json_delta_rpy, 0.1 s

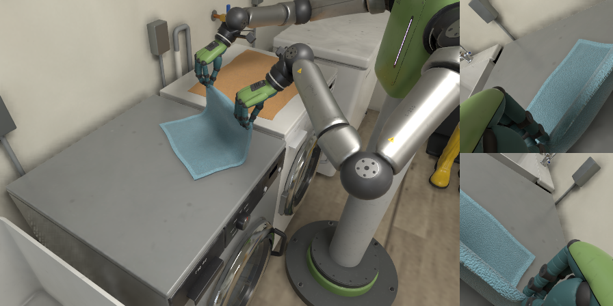R 644 -53 124, 9 7 -99, 74 66 12, 0, tips 16 35 125, 22 50 125, 5 49 125, -13 47 122, -28 49 110. L 502 155 124, 6 1 -100, -98 -17 -6, 0, tips 15 -36 125, 21 -51 126, 3 -49 125, -13 -47 122, -28 -49 109. Camera 485 904 634, 6 -76 -65, -100 -9 1

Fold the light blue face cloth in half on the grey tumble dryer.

{"right": {"position": {"x": 11.5, "y": 8.2, "z": -4.8}, "rotation": {"roll": 1.0, "pitch": -1.6, "yaw": -0.5}}, "left": {"position": {"x": 13.3, "y": 10.0, "z": -5.0}, "rotation": {"roll": 0.0, "pitch": 0.0, "yaw": -0.5}}}
